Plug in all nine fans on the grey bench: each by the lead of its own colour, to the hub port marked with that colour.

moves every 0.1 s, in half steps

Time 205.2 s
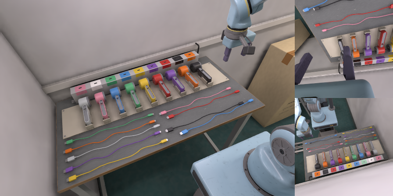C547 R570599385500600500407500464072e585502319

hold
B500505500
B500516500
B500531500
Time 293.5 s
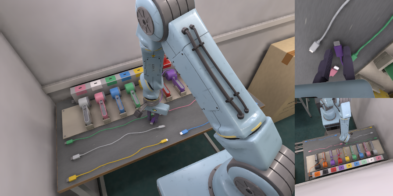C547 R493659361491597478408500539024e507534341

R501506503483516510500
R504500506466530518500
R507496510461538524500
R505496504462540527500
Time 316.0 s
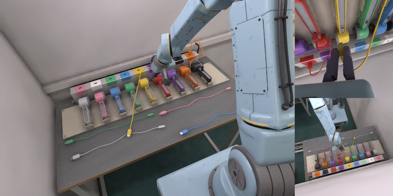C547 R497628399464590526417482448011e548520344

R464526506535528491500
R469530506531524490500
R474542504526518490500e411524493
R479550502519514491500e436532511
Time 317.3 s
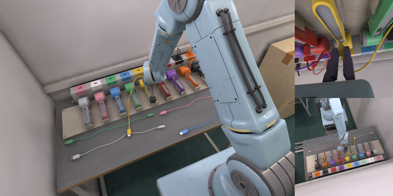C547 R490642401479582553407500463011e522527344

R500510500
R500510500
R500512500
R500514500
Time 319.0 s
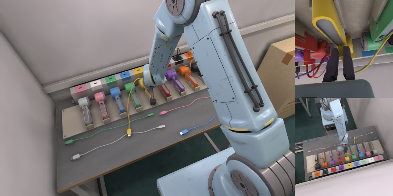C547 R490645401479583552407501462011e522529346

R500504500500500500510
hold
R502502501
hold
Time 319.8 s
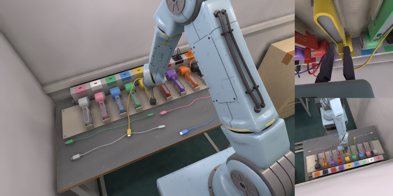C547 R490643400479583552407500462021e522527343

R493430453479504502500
R477432433468506508500
R462448422459506513503
R456464421456508511500
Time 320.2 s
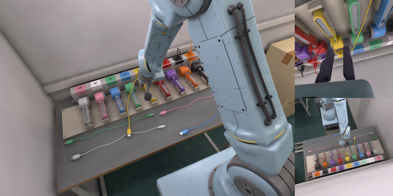C547 R485629386476591533406487468022e520517326

R460476427454512506500
R463488435452514499500
R468498444453514492500
R473506453454514490500
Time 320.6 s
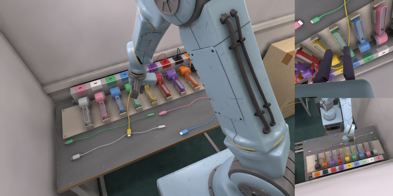C547 R477625372478598503404479484024e514517319

R477510459454516490500
R480512462452516490500
R479514464452516490500
R481516470454518490500
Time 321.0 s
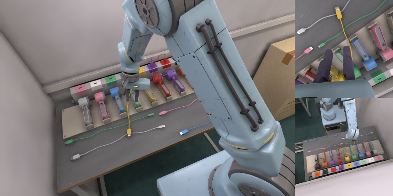C547 R472627363484594471401484503024e507523325

R483516470453520492503
R484518471452520494500
R483520469452522499500
R483530469452522500500e484550550
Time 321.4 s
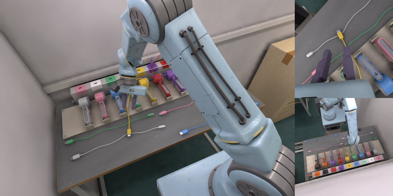C547 R468631356480579442403493523027e504532335

R484542471455522502500
R486560476462520503500
R490570483470516504500
R495560491484508502500
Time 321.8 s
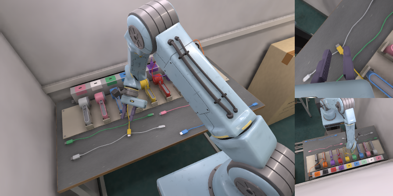C547 R465643351469559426408500538027e500546346

R500540496496504500500
R501518498
R500506500500500500500
hold
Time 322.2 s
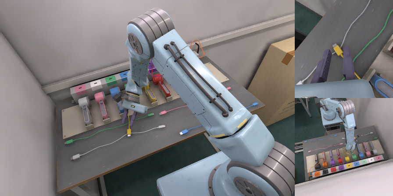C547 R465649350468557425408501540027e499550349

hold
R502500496510492498500
R501500494520484494500
R500498489531478490500
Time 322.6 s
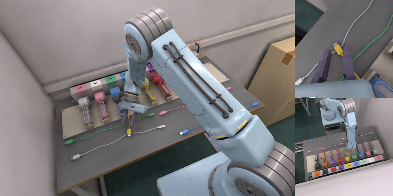C547 R465649350474564427406500534027e497548346

R501500487540472489500
R501500487543470491500
R501500487545468492500
R503500488546468494500
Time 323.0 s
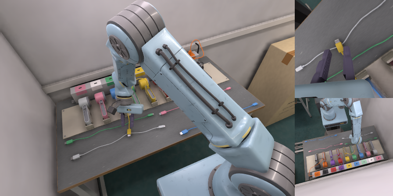C547 R466649347493585448401500512027e491540330

R503502488545470498500
R502518490538474499500
R501534492529480500500
R502542496515490500500
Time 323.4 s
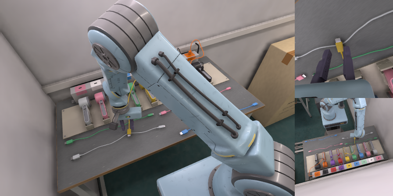C547 R466652345502596471400500493027e487536318

R501540498
R500530500
R500518500500500500486
hold
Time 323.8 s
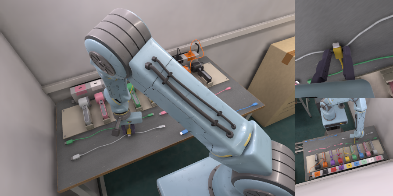C547 R466659345502597476400500490026e485540320

R500502500
hold
R500500500500500500495
hold
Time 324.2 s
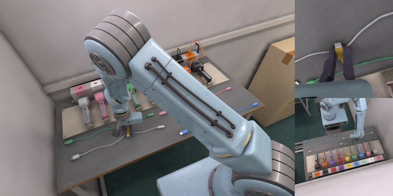C547 R466660345502597476400500490015e485540320

R501498498
R502488495500504500500e501490487
R507480490500508500500
R513486475500516500500
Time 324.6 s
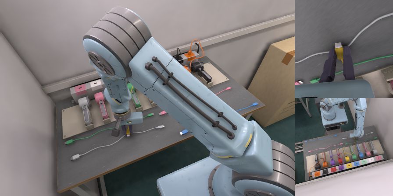C547 R467657343501597476400500493015e485538318

R519500467500522500500
R514512473500516500500
R508518488500508500510
R502512496500504500505
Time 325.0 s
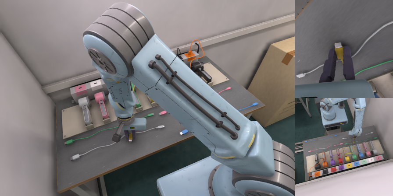C547 R470659338498597476400500505018e486537317

R501504498
hold
R499500502498500499500
R499498502485500500500
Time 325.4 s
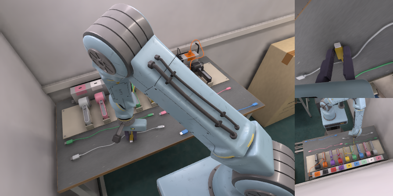C547 R470660338499597475400500506020e486537317

R497498503469500501500
R498498505455498504500
R498498504447498505500
R499498506444500503500
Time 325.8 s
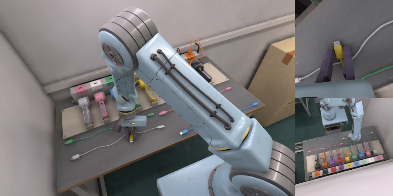C547 R469659339497585447400500505020e489544332

R499496506445500502500
R500496504453500503500
R501498503462500503500
R501500503477500503500
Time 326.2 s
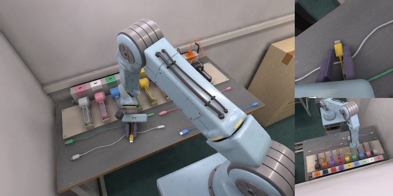C547 R470659340496560420400500505020e493556348

hold
hold
hold
R499504497
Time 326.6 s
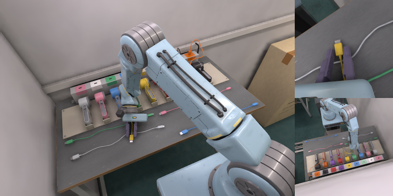C547 R470659340495557418400499505020e494558349

R499506493500500500480
R500506496
hold
R497504497500500500500
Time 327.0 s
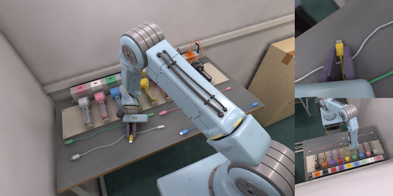C547 R470659340495557418400500505015e493558349

hold
hold
hold
hold
R498492499
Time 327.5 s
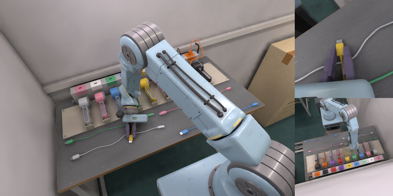C547 R470659340496557418400500505015e493558349

R497478501
R500456509504498500500
R502438521512496499500e511448470
R503432543522494499500e514440464
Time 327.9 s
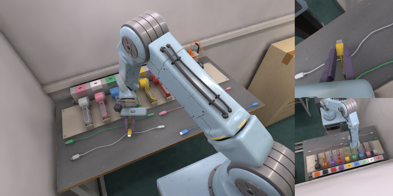C547 R470650342497561421400500504015e495551345

R505436563530492500500e517442466
R506444575535490500500
R505448581539490500500
R506452584541490501500
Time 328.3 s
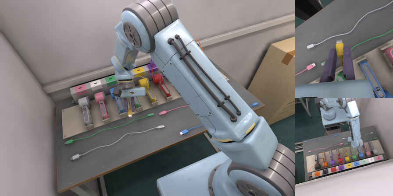C547 R471636360502582442400500496015e499539339

R507450588543488502500
R507454588544488504500
R506460590546488505500
R508468591546488505500
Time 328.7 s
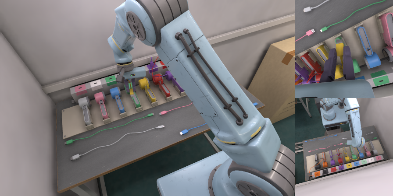C547 R473627377504595469401500488015e502532334

R505474592545488507500
R507480593544488509500
R507486593546488510500
R507494593545488511500
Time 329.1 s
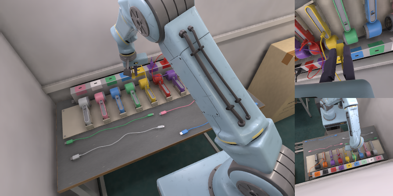C547 R474622400498600507403500477015e504530332

R505502592543488511500
R507506593544488513500
R507510588542488514500
R508514585542490514500
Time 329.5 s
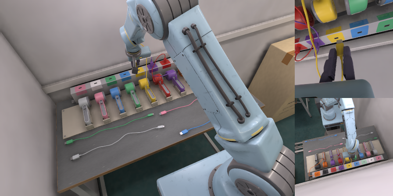C547 R476623420487592537405500467015e507531337

R508522580538490513500
R506536560528492510500
R503548537518496508500
R502542516509498504500
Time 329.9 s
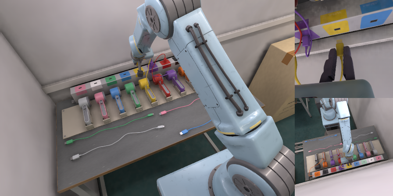C547 R477629431479583552407500463015e511536346

R501528503
R500514500
hold
hold
hold
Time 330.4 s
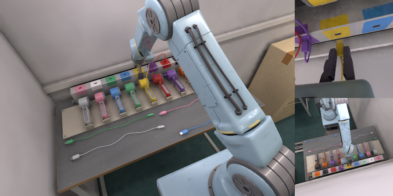C547 R477633432479582553407500462015e511538347

hold
R502510501
R504516502
R504516502
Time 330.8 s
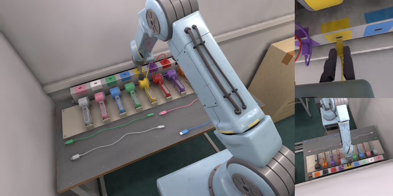C547 R477635432479582553407500462015e511539348

R500510500501502498500
R500508500
R498510499500500500500
R502516501
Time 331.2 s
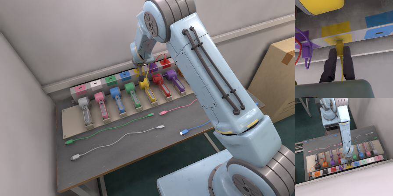C547 R477637432479582553407501463015e510540349

R502524501
R499530502496500498500
R499534502
R500528500498500499500
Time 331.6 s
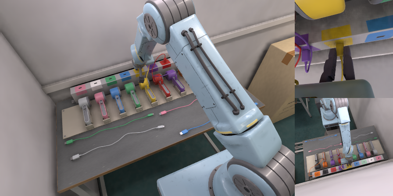C547 R477638432479582554407501463015e510541350

R500526500501500503500
R500512500497500501500
R502500501
R502498501
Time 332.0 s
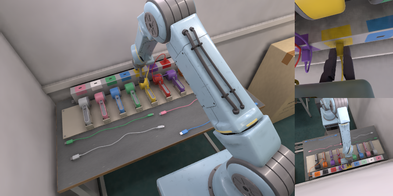C547 R477638432479582554407501463015e510541350

hold
R500498500498502499500
hold
hold
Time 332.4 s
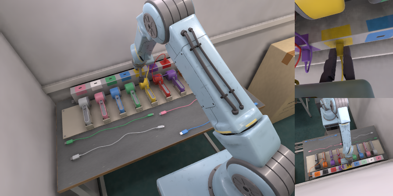C547 R477638432480582553407501463015e510541349

R500498500500500500510
hold
hold
hold
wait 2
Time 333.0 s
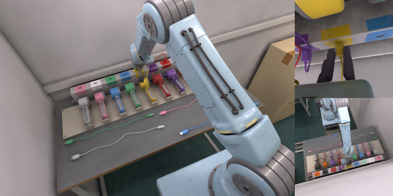C547 R477638432480582553407501463023e509541349

R503498499
hold
R503498499
R501488494498500499500
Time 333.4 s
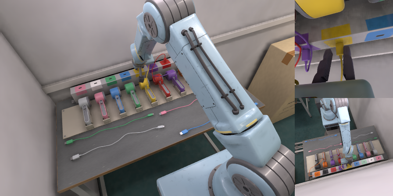C547 R477638432480582553407501463025e510540349

R500472489496500498500
R501450483493500497500
R504432482487500494500
R507416479483500495500
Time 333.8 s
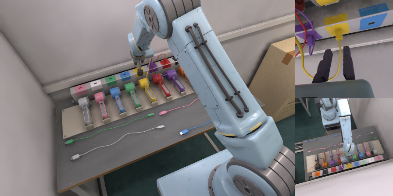C547 R478625428482587547407501463025e510534344

R511408476481498494500
R520404474475498493500e520464470
R533410471468496492500
R552434471459492495500
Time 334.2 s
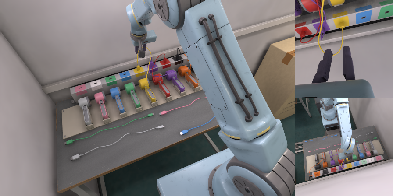C547 R484605422486595527408497461025e515526337

R573462473451488496500
R583488476449486497500
R586502475448484499500
R586508475448480499500
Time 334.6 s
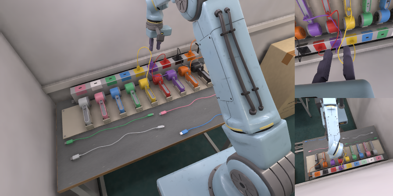C547 R502603416487598489412483455025e526527345

R589508476449478497500
R588508476450478495500
R588506475450476495500
R588508475450474495500
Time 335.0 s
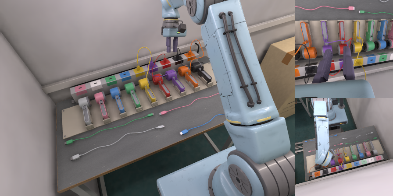C547 R521603410495587451419468450025e535535356

R590508474450472493500
R588510476453470492500
R588512474458468492500
R594516472461462489500
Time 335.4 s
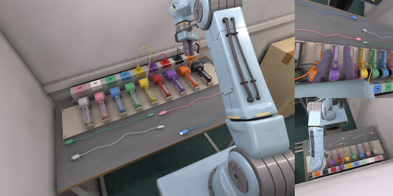C547 R540605405514567427429455446025e542543365

R598518467464458486497
R601522464471454483500
R607526460476450480500
R603530460487448481500
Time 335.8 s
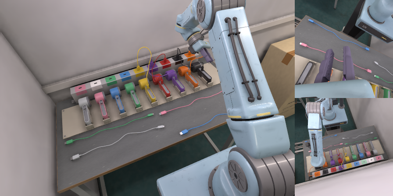C547 R562610396548547426444451433022e544544366

R599534461495448482500
R595536459505448485500
R590538461513450486500
R581540461519452491500
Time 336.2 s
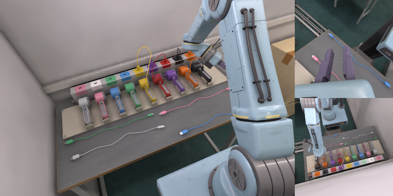C547 R583617388577542451467461414022e549536360

R575542465523454497500
R570542466525454502500
R566540466525456507500
R566540466526456510500e545472472
